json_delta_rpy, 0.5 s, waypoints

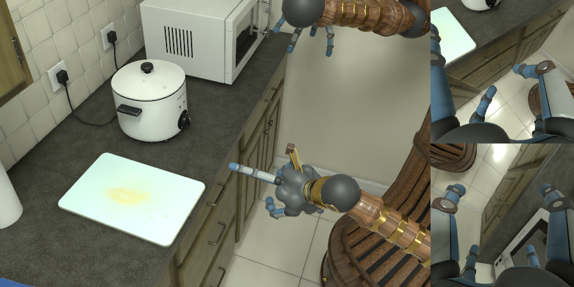R 290 -525 1119, 22 -4 -98, 55 -82 15, 195, tips 0 -110 179, 109 0 179, 0 109 179, -109 0 179. L 688 21 1023, 9 -74 -67, -65 -55 53, 59, tips 0 46 179, 146 0 158, 0 -33 180, -146 0 158. Camera 1132 694 1896, -28 -69 -67, -93 38 -1

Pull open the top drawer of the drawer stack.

{"right": {"position": {"x": -0.2, "y": -0.3, "z": -0.3}}, "left": {"position": {"x": -3.0, "y": -32.6, "z": -44.8}, "rotation": {"roll": -9.4, "pitch": 8.4, "yaw": 15.6}, "grip": 0.17, "thumb": {"thumb_x": 0.0, "thumb_y": -14.2, "thumb_z": -0.7}, "index": {"index_x": 0.1, "index_y": 0.0, "index_z": 0.0}, "middle": {"middle_x": 0.0, "middle_y": 9.2, "middle_z": -1.7}, "ring": {"ring_x": -0.1, "ring_y": 0.0, "ring_z": 0.0}}}
